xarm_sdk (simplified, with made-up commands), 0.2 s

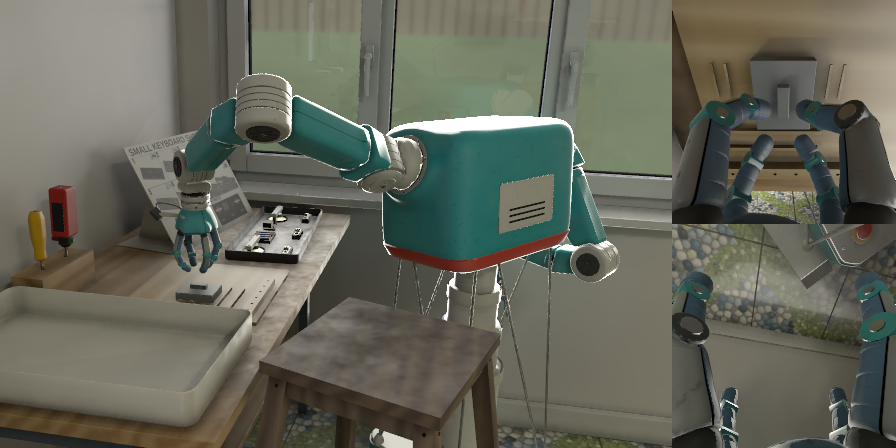R 152 -253 553, -2 2 -100, 99 13 -2, 126, tips 0 -73 123, 72 0 123, 0 72 123, -72 0 123. L 285 569 811, 0 0 -100, 100 -4 0, 31, tips 0 22 123, 22 0 123, 0 -22 123, -22 0 123. Base. Camera -889 1157 1291, 74 -61 -29, -63 -78 3
right.set_servo_cartesian([152.0, -252.8, 553.2, -178.9, -1.5, 97.6])
right.set_gripper_position(850)
right.move_thumb(0.0, -72.6, 123.2)
right.move_index(72.4, 0.0, 123.3)
right.move_middle(0.0, 72.4, 123.3)
right.move_ring(-72.4, 0.0, 123.3)
left.set_servo_cartesian([285.5, 569.0, 810.7, -179.9, 0.2, 87.6])
left.set_gripper_position(206)
left.move_thumb(0.0, 22.0, 123.2)
left.move_index(22.5, 0.0, 122.8)
left.move_middle(0.0, -21.9, 123.2)
left.move_ring(-21.6, 0.0, 122.7)
base.move(0.0, 0.0, 0.0)

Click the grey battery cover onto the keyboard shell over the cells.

right.set_servo_cartesian([152.3, -252.8, 553.1, -178.8, -1.5, 97.6])
left.set_servo_cartesian([285.7, 569.0, 794.6, -179.9, 0.2, 87.7])
left.set_gripper_position(205)
left.move_thumb(0.0, 21.4, 123.1)
left.move_index(21.7, 0.0, 123.0)
left.move_middle(0.0, -21.5, 123.1)
left.move_ring(-21.4, 0.0, 123.0)
base.move(0.2, 0.0, 0.0)
